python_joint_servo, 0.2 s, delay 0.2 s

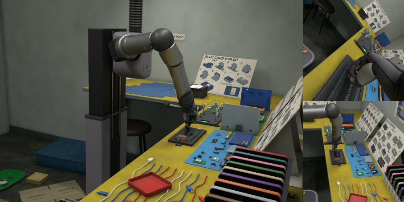R joints 109 28 27 116 21 -4 -123, 359 -22 22, 0 0 -100, 4 100 0, 0, tips 15 33 90, 16 42 91, 5 37 58, -8 35 51. Torso joints 807. Base. Camera 831 -1435 515, -42 88 -24, 90 44 4
arm.servo_j([1.910, 0.485, 0.473, 2.028, 0.373, -0.070, -2.151])
arm.gripper.move(0.000)
arm.move_thumb(0.015, 0.033, 0.090)
arm.move_index(0.016, 0.042, 0.091)
arm.move_middle(0.005, 0.037, 0.058)
arm.move_ring(-0.008, 0.035, 0.051)
torso.move(0.807)
base.move(0.000, 0.000, 0.000)

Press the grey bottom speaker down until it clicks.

arm.servo_j([1.851, 0.486, 0.489, 1.988, 0.358, -0.064, -2.162])
arm.move_thumb(0.015, 0.038, 0.089)
arm.move_index(0.017, 0.038, 0.090)
arm.move_middle(0.005, 0.037, 0.056)
arm.move_ring(-0.008, 0.035, 0.049)
